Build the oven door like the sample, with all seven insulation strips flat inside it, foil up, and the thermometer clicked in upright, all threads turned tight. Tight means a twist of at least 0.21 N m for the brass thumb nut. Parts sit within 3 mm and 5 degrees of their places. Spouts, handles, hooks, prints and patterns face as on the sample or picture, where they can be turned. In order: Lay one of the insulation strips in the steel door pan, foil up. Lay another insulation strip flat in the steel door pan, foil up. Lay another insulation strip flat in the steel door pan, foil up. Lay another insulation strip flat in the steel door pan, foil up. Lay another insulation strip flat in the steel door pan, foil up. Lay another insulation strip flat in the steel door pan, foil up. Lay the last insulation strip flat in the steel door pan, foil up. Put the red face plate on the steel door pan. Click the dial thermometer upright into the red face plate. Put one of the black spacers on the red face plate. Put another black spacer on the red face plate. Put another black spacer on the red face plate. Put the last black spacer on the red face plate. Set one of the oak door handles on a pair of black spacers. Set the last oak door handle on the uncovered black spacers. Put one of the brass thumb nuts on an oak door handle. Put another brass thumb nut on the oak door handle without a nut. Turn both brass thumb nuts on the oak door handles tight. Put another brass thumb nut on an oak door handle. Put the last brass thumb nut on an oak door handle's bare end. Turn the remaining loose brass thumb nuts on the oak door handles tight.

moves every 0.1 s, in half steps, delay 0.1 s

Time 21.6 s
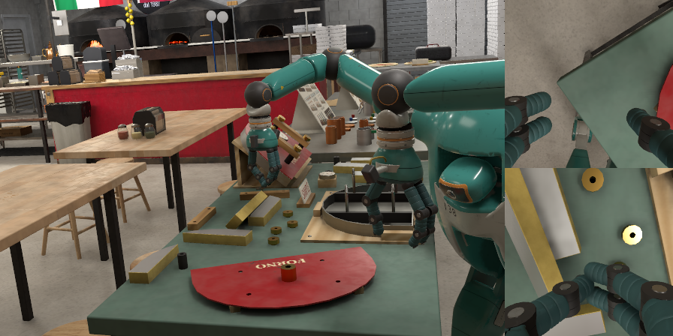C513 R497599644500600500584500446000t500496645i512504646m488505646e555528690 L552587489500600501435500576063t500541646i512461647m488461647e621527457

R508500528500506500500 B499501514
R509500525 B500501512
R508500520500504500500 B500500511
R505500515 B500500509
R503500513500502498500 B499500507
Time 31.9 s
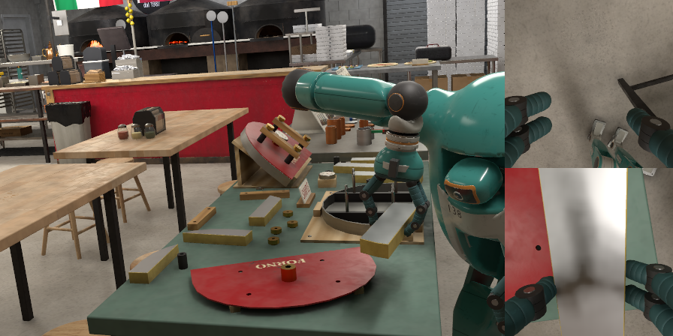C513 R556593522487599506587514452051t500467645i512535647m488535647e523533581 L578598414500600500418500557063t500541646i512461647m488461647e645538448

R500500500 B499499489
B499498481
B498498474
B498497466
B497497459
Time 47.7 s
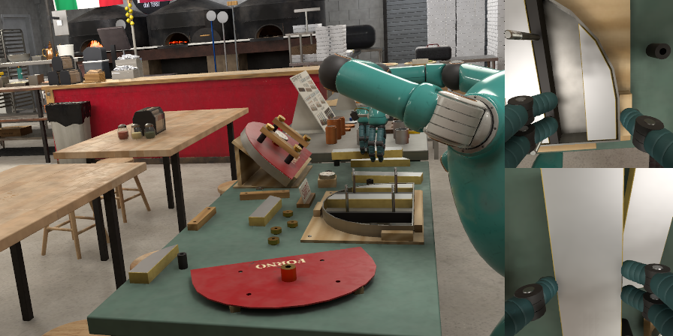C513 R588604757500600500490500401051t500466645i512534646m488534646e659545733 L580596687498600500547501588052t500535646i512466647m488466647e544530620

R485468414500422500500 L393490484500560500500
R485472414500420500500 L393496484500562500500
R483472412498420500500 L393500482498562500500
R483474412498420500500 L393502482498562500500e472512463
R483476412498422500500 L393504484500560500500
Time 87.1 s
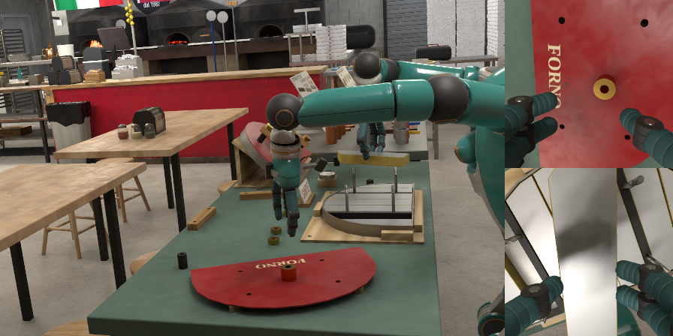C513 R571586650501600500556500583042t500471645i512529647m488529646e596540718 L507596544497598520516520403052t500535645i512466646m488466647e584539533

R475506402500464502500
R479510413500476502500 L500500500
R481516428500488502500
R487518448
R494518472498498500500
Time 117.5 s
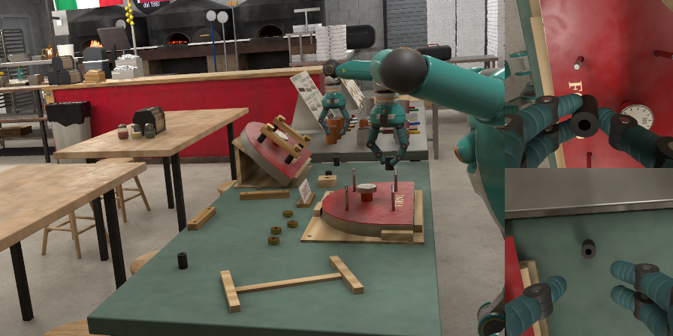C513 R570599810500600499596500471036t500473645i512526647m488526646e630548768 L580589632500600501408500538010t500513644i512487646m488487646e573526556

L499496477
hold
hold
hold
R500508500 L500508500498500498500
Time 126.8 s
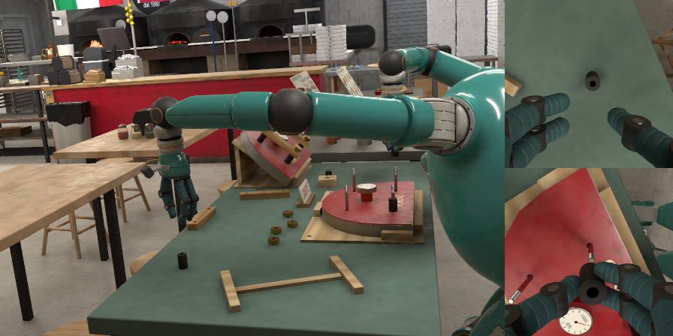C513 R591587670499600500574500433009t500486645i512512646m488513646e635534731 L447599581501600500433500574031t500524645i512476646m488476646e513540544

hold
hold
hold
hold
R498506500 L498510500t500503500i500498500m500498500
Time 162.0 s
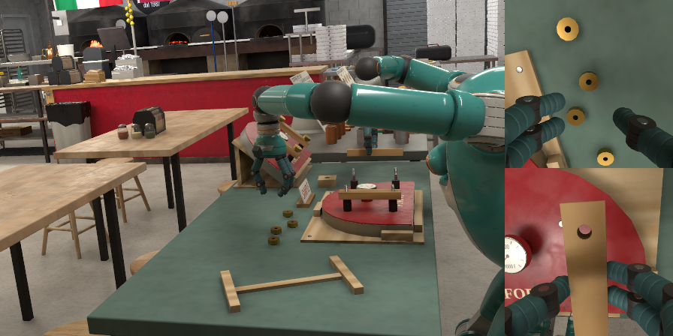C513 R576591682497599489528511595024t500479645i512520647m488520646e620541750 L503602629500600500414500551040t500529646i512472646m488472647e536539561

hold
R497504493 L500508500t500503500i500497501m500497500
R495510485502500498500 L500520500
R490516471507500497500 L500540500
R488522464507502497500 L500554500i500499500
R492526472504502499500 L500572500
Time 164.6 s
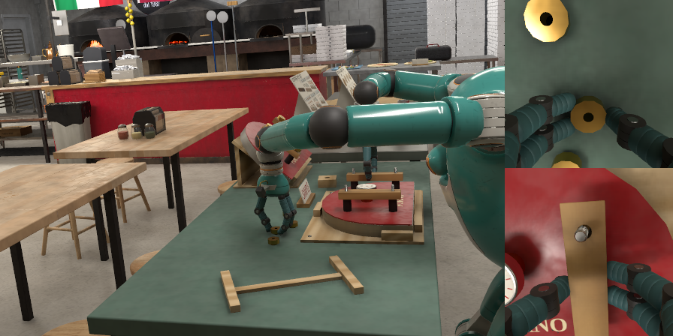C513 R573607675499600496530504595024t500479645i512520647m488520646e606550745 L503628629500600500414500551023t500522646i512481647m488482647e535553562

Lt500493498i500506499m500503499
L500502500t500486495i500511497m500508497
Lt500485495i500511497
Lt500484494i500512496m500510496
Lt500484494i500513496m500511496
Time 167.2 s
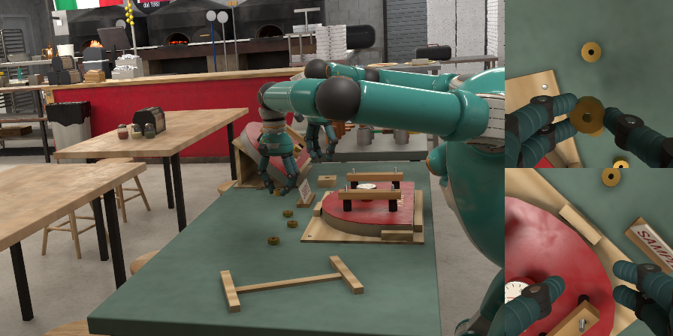C513 R538590668501600498446502584039t500471645i512528647m488528647e584547725 L507598617500600500414500551019t500519645i512483647m488484646e538536548

R419536486502450502500 L509478467
R429532488502460502500 L508486475
R439528488502474502500 L505490485
R453524491502486502500 L504496493
R468516495 L500498498
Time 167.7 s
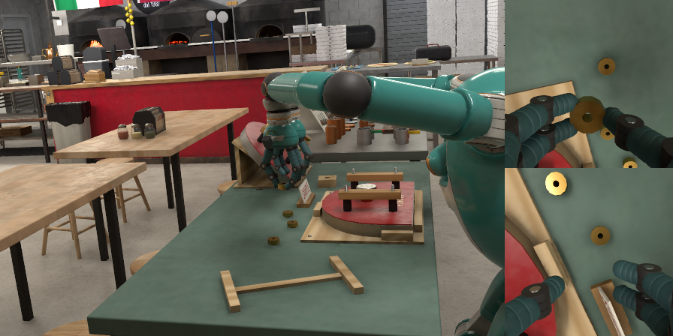C513 R516600664502600500416502555039t500471645i512528647m488528647e573552708 L510592609500600500414500551019t500519645i512483647m488484646e541533540

R482508498500498502500
L500500500
hold
hold
R500510500t500497500i500503500m500503500
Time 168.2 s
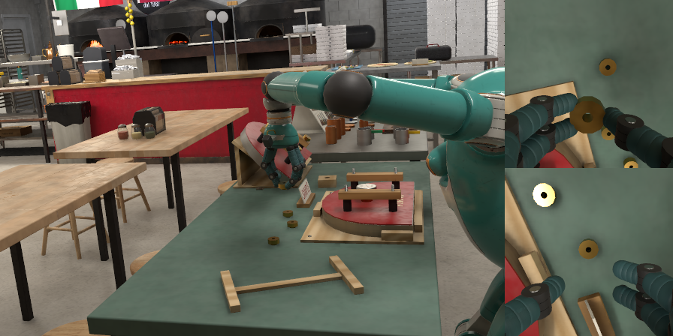C513 R513601664501600500415501553039t500471645i512528647m488528647e573552706 L510592609500600500414500551019t500519645i512483647m488484646e541533540

R500522500
R500540500
R500554500
R500572498
R500578498
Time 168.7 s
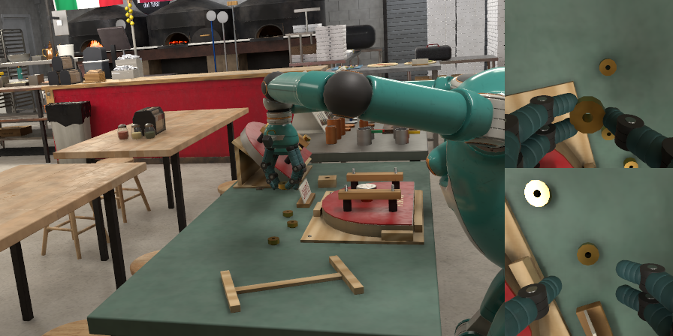C513 R513609664501600500415501553045t500469645i512531647m488530647e573557707 L510592608500600500414500551019t500519645i512483647m488484646e541533540

R500572500
R500556500
R500540500
R500526500
hold
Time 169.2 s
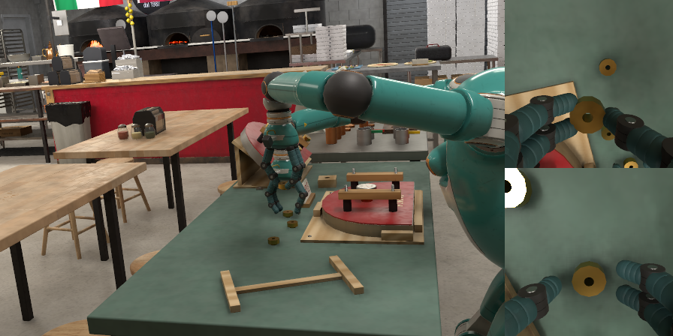C513 R513626664501600500416501553045t500468645i512531647m488530647e573565706 L510592608500600500414500551019t500519645i512483647m488484646e541533540

hold
R500500502
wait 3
Rt500505500i500494500m500495500
hold
Rt500505500i500494500m500495500
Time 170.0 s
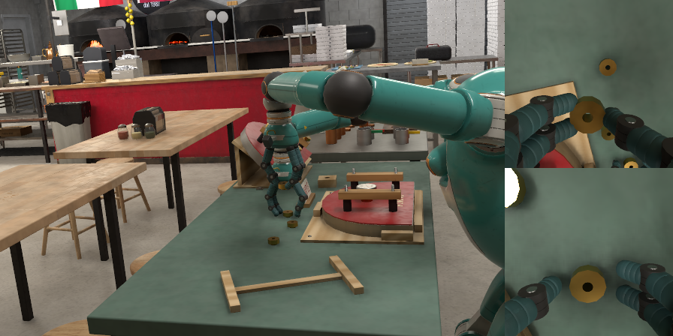C513 R512628664501600500416501554043t500469645i512530647m488530647e573566706 L510592608500600500414500551019t500519645i512483647m488484646e541533540

Rt500505500i500494500m500495500
Rt500505500i500494500m500495500
Rt500505500i500494500m500495500
Rt500505500i500494500m500495500
Rt500505500i500494500m500495500
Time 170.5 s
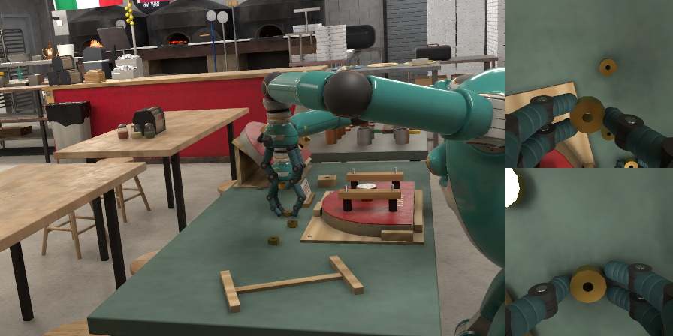C513 R512628664501600500416501554025t500478645i512520647m488521647e573566706 L510592608500600500414500551019t500519645i512483647m488484646e541533540

Rt500499500i500499500m500495500 Lm500516493
Rt500499500i500499499m500494500
Rt500509497i500492497m500495498
Rt500517494i500488495m500492496
R500496500i500489496 L502500502
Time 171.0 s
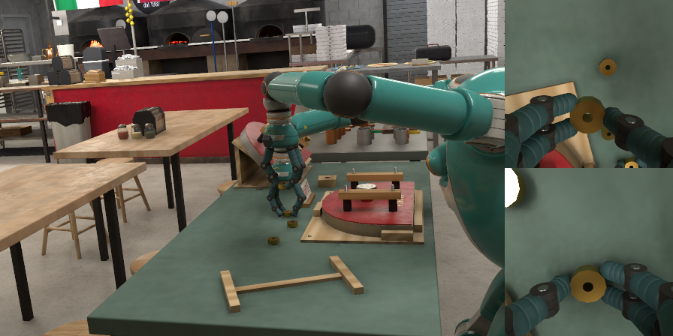C513 R512628664501600500416501554022t500478646i512517647m488517647e573566706 L510592609500600500414500551018t500519645i512483646m488484646e541533540

R500484500t500516494i500488496m500490496 L506498510
R504466501500498500500m500489496 L512498519500496500500
R511448505500496500500 L520496531500490500500
R524434510500488500500 L524496538500478500500
R544426516500474500500t500516493i500487495 L526496541500466500500
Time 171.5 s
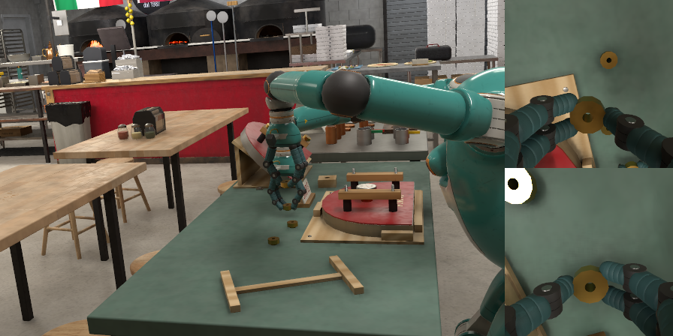C513 R514619664501600500414501551019t500481645i512517647m488517646e574561710 L513592613500600500411500546018t500519645i512483646m488484646e540533544

R562430524500462500500t500518492i500485494m500487495 L527496543500454500500e499482531
R577438530500454500500t500520492i500483494m500485495 L532496548500444500500
R587446534500450498500t500520491i500482493m500484494 L535494555500434500500
R592456535500450498500 L540496560500426500500
R592460535498450498500 L541494565500420500500
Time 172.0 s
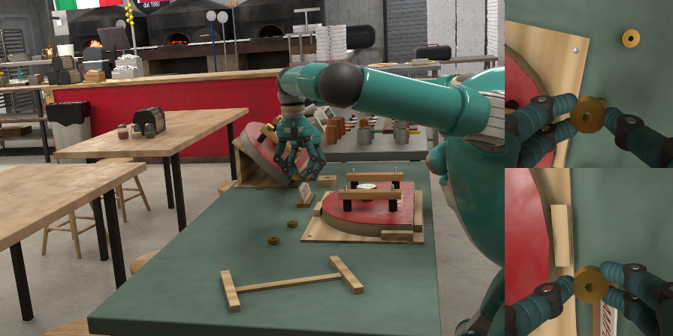C513 R531603671499600500402499519018t500481645i512517647m488517646e583553724 L520591625500600500400500504018t500519645i512483646m488484646e540529552

R594464538500450498500 L544494567500420500500
R596468538500448498500 L541494565502422500500
R598472539500448498500 L536494557502428498500
R594474536500452498500e573476549 L532496550500438498500
R591476535498456498500 L529496544500448500500
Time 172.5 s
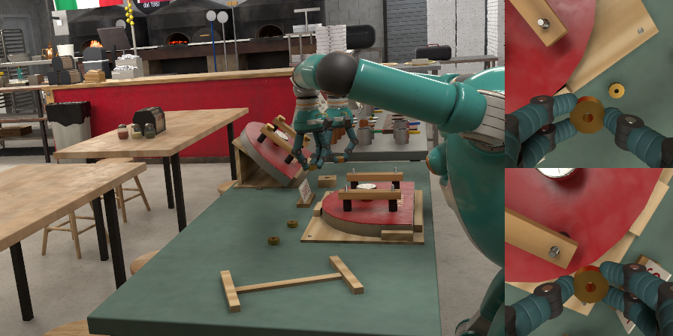C513 R559593682498600500405499468018t500481645i512517647m488517646e604547743 L532589644501600500426500433018t500519645i512483646m488484646e541525570

R581478531498462498500 L526496539500460500500e513482540
R570482526500474498500 L523496536500472500500
R555488521500486498500 L518496531502482500500
R536494514 L514500522502492500500
R519494508 L508498512500498500500
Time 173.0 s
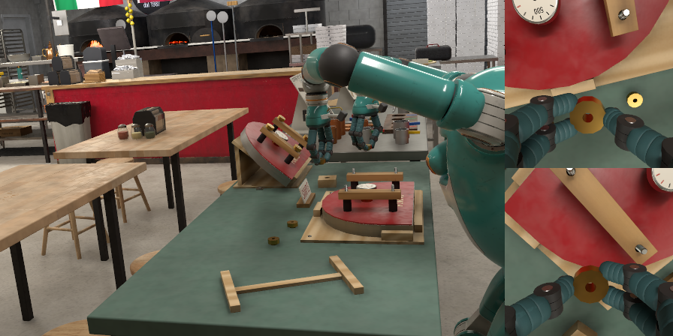C513 R577588689499600500416499445018t500481645i512517647m488517646e618543750 L538589653500600500448500415018t500519645i512483646m488484646e543522578

L503498505
hold
hold
hold
B494505501
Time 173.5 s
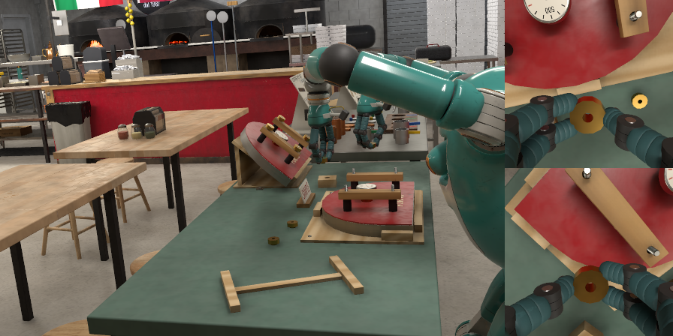C513 R579587690499600500416499445018t500481645i512517647m488517646e621542751 L539589654500600500449500414018t500519645i512483646m488484646e544522579

B484513502
B474521503
B468526503
R503498495 B467527503
B472523503
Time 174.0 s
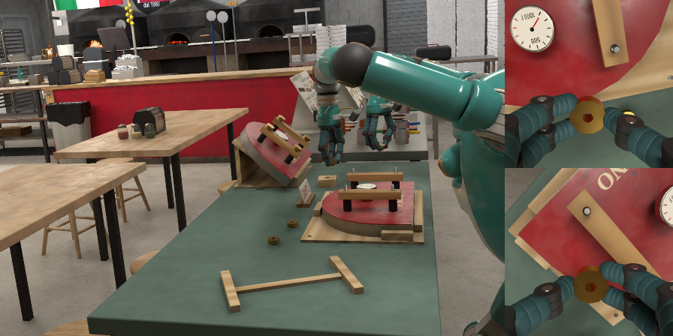C513 R587587677499600500417499444018t500481645i512517647m488517646e630542736 L547588641500600500449500414018t500519645i512483646m488484646e554522564

B481516503
B492507501
hold
hold
hold
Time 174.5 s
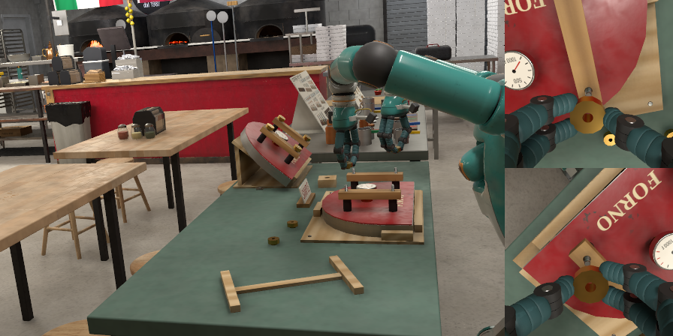C513 R592587669499600500417499444018t500481645i512517647m488517646e633542730 L552588633500600500450500414018t500519645i512483646m488484646e558522558

hold
hold
hold
hold
R500508500 L500508500500498498500
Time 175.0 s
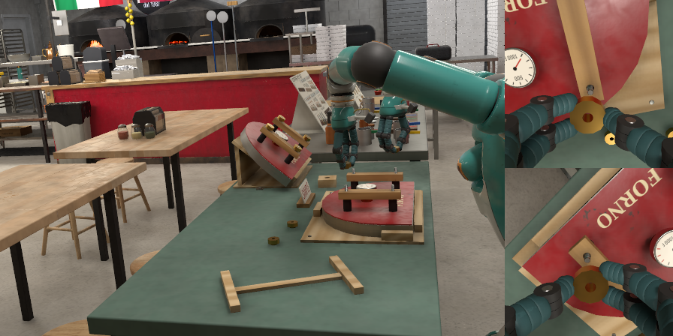C513 R591587670499600500417499444018t500481645i512517647m488517646e633542731 L552589633500600500450500414018t500519645i512483646m488484646e558522559

R502518500498498500500 L500516498498498498500
R504532501496496499500 L498530498497496495500
R503540503496496499500 L496540499497494493500
R502538502 L498540500497494495500
R500530500498498500500 L498532498
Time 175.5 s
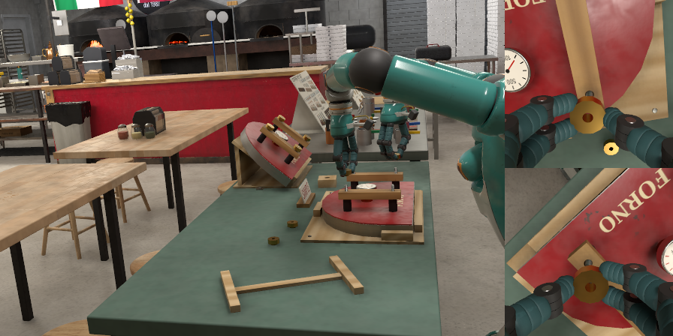C513 R592595670500600498419499442018t500481645i512517647m488517646e634546732 L551596633504600498453500412018t500519645i512483646m488484646e556526560

R500522500 L500522498
R502516500 L500516500
R500512500 L500512500
R500512500 L500512500500500498500
hold
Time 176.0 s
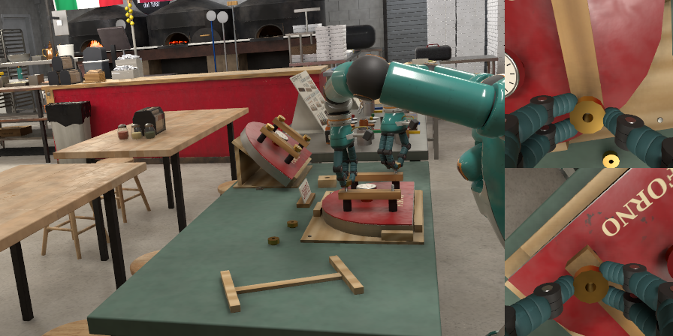C513 R592600670500600497419499441018t500481645i512517647m488517646e635547732 L551601633504600498454500411018t500519645i512483646m488484646e556528560

hold
hold
R500502500500500502500 L500502500
R500506500 L500506500498500502500
R500506500 L500508500
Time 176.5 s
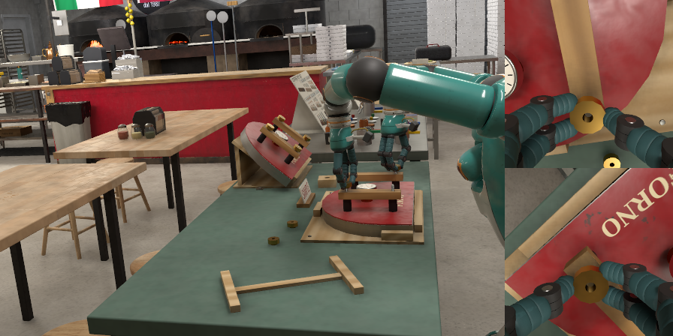C513 R592602670499600497419498442018t500481645i512517647m488517646e635548733 L551602633505600497454500411018t500519645i512483646m488484646e555529561

R500504500500504500500 L500504502498504500500
R500504500500524500500 L500502500500524500500
R500504500500550500500 L500502500502548498500
R500502500500580498500e503492503 L500502502500578498500
R500502498498604498500 L500502502500602500500
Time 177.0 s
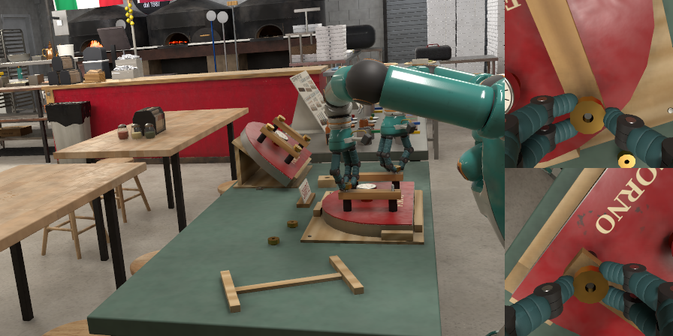C513 R592602670499600498404498473018t500481645i512516647m488517646e635547733 L551603633504600496426500433018t500519645i512483646m488485646e555531561

R500502498500614500500 L500502502500612500500
R498502498500616500500 L500502502500614500500
R498502500500616500500e495494497 L500502502500614500500
R498502500500616500500 L500502502500614500500
R498502500500616500500 L500502502500614500500
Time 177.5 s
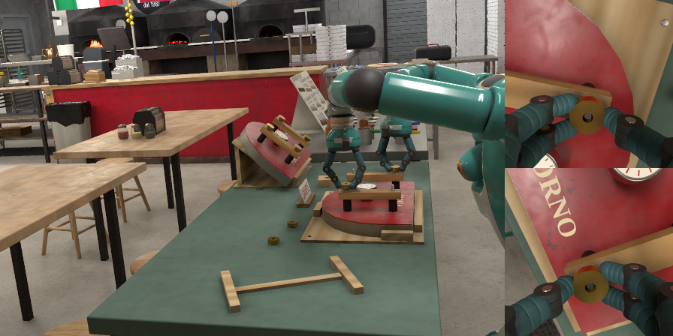C513 R592602670496600500423498563018t500481645i512516647m488517646e635546732 L552603633500600494402501521018t500519645i512483646m488484646e554534562

R498502500498616500500e495494497 L500502502500616500500
R498502500498616500500 L500502502500616500500
R498502500500616500500 L500502502500614500500
R498502500500616500500 L500502502500614500500e496506489
R498502500500616500500 L500502500500614500500
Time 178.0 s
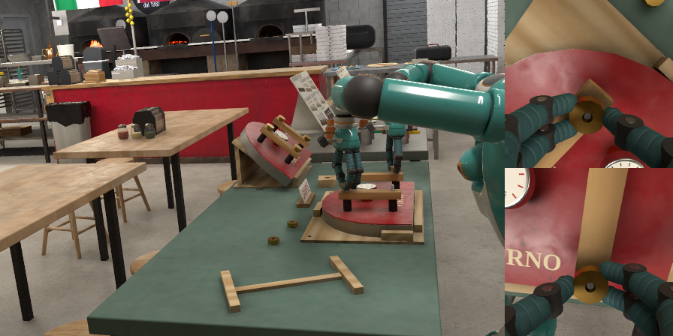C513 R592602670497600503519498598018t500481645i512516647m488517646e633545731 L552603633496600497471502596018t500519645i512482646m488484646e553538560

R498502502500616500500e493492496 L500502500500614500500
R498502502500616500500 L500502502500614500500
R498502502500618500500 L498502502502614500500
R498502502498616502500 L498502502502614498500
R498502502500616502500 L498502502500614498500
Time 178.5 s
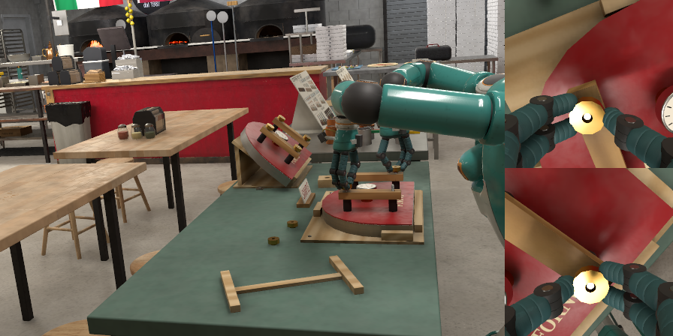C513 R591602670500600504596499528018t500482645i512517647m488517646e631544731 L552603633496600503570501572018t500519645i512483646m488484646e552540557

R500502502500616500500e500492498 L500502502500614500500
R500502502498616500500 L500502502500614500500
R500502502498616500500 L498502502500616500500
R500502502500616500500 L498502502500614500500
R500502502500616500500e508490502 L500502502500614500500e500508502
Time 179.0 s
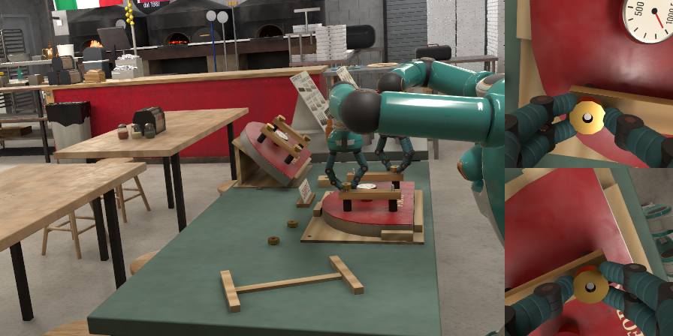C513 R591602670503600501570499429018t500481645i512516647m488517646e632543731 L552603633501600504596500473018t500519645i512483646m488484646e551544555

R500502502500616500500 L500502502500614498500
R500502500500612500500 L500502502500612498500
R500502500500592500500 L500502502500592500500
R500502500500566500500i500483494m500484493 L500502502500566500500
R500502500500536500500 L500502502500536500500
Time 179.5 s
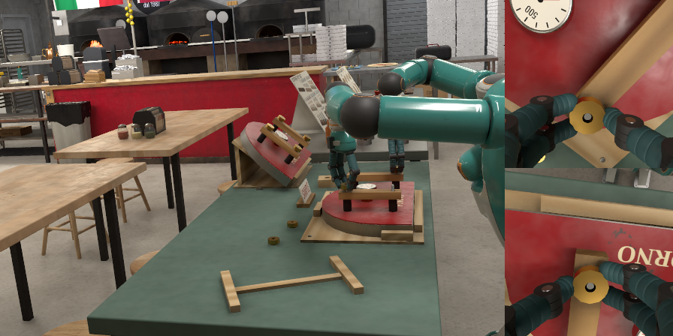C513 R592602670502600499483499402018t500481645i512516647m488517646e634541731 L552603633505600502535500406018t500519645i512483646m488484646e551547556

hold
R500502502500502500500
hold
Rt500515494i500487496m500488496 Lt500485494i500513496m500512496
Rt500505499i500496499m500496499 L502500502t500495499i500505499m500504499
R500500500t500499500i500501500m500501500 Lt500501500i500499500m500499500
Rt500498500i500502500m500502500 L502498502t500502500i500498500m500498500
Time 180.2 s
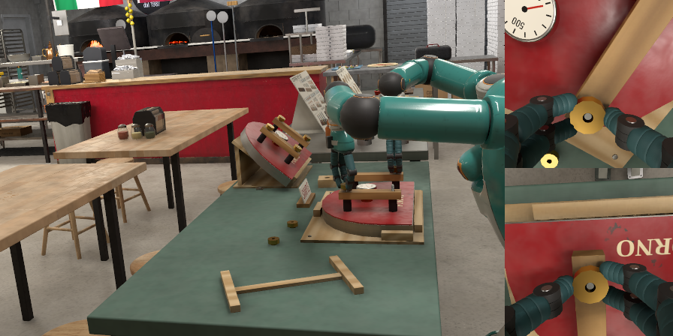C513 R592602670502600498472499404021t500480645i512518647m488518646e635541731 L552603633505600501525500403021t500520646i512482647m488483646e551547557

R500498502500496500500t500497500i500503500m500503500 L500498502500496500500t500503500i500497500m500497500
R498494500500478502500t500496500i500504500m500504500 L500494502498478500500t500503500i500496500m500496500
R498490498500456502500t500494500i500509500m500507500 L500492502498454500500t500506499i500493500m500492500
R498494498500426502500e495496497 L500496502496424499500
R498498500498402502500i500505499 L500500500496402499500t500503500e502484500
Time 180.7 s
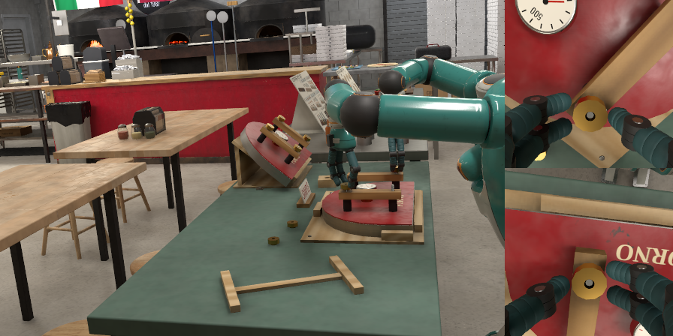C513 R592601670501600499505498400034t500474645i512526647m488525646e634541731 L552602633505600501556498417034t500527645i512475647m488476646e551546557

R500500500498392502500i500501499 L500500500496394499500
R502500500500390502500 L500500500494390499500m500499501
R500502500499390504500 L500502500494390499500
R500500500497390503500 L500500500496390501500
R500500500500390502500e500504502 L500500500496392501500
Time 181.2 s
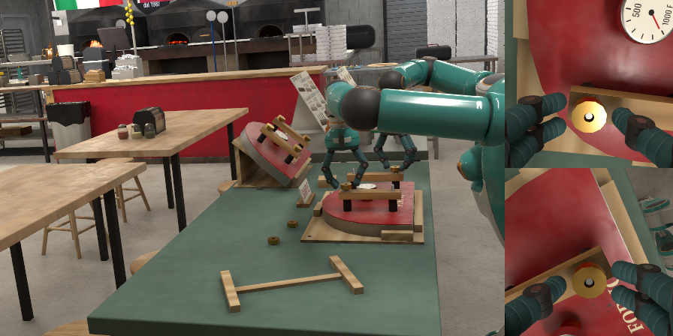C513 R591601670501600498582498443037t500473645i512527646m488526646e634542731 L552602633504600501600496493037t500528646i512474647m488473647e551543557

R500500500500390502500 L500500500496392499500e502484498
R500500500500390502500 L500500498496390499500
R500500500500388502500 L500498500498390500500
R500500500500388502500e498504500 L500500500498390500500
R502500500500390502500 L500500500496390499500
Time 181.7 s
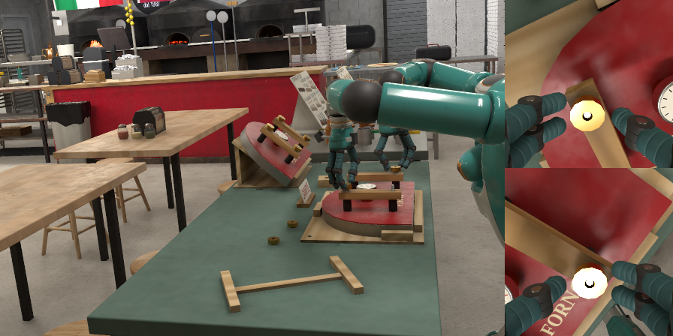C513 R591601670501600499591500541037t500473645i512527646m488526646e634544732 L552602633503600501558497581037t500528646i512474647m488473647e552540557

R502500500500390502500 L500500500496390499500
R500502500500390502500 L500502500496392499500e504484501
R498500500500390500500e498502502 L500500500498392502500
R500500500500390500500 L500500500498390502500
R500500500500390502500 L500500500498390500500
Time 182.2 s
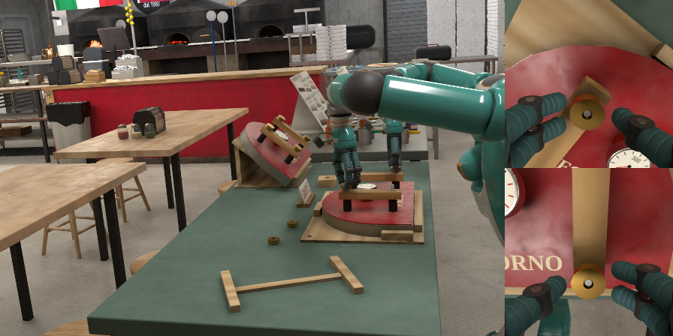C513 R592601670501600500501500600037t500473645i512527646m488526646e633546732 L552602633502600500451501587037t500528646i512474647m488473647e553535558

R500500500500390502500 L500500500498392500500
R500500500500388500500e498504500 L500500500498392500500e507476506
R500500500500388500500 L502500500498390500500
R500500500500390502500 L502500500498390500500
R500500500500390502500 L500500500498390500500
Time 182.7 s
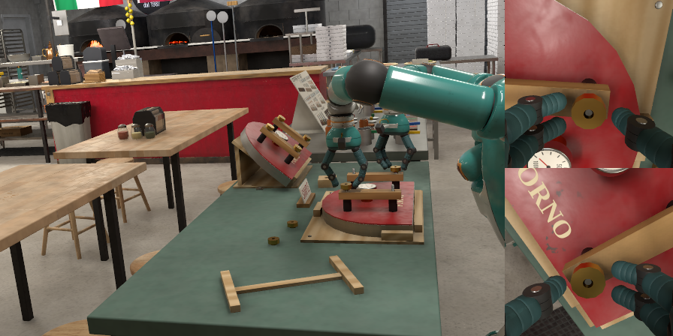C513 R592601670500600500415500552037t500473645i512527646m488526646e633548732 L552602633501600500400501504037t500528646i512474647m488473647e555530559

R500500500500390500500e498504500 L500500500498392502500
R500502500500390500500 L500500500498392502500
R500502500500390500500 L500502500500390500500
R500504500502392500500 L500504500500394500500
R498506500502412500500e498504502 L500506500500414500500
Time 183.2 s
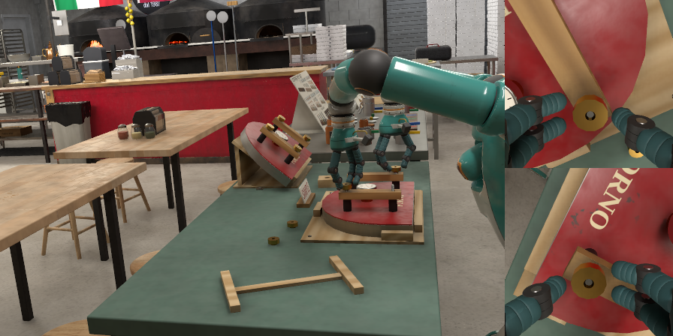C513 R592601670500600500407500464037t500473645i512527646m488526646e633549732 L552602633501600500436500423037t500528646i512474647m488473647e557525560

R500508498500436500500 L500506500500438500500
R500504500500466500500 L500506500500466500500
hold
R500500500
R500500500500500500500 L500500500500500500500
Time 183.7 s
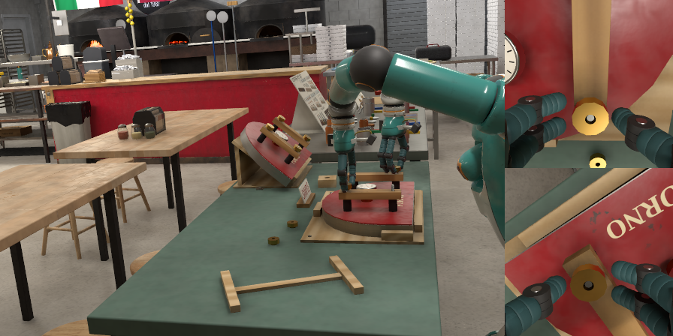C513 R592602670500600501428500430037t500473645i512527646m488526646e632550732 L552603633500600500470500405037t500528646i512474647m488473647e558524561

hold
R500500500
Rt500504500i500497500m500496500 Lt500495500i500505500m500505500
Rt500505500i500496500 Lm500506500
Rm500496500 Lt500494500i500505500m500506500
Rt500505500i500496500m500496500 Lt500494500i500505500m500506500
Rt500505500i500496500m500496500 Lt500500499i500505500m500506500
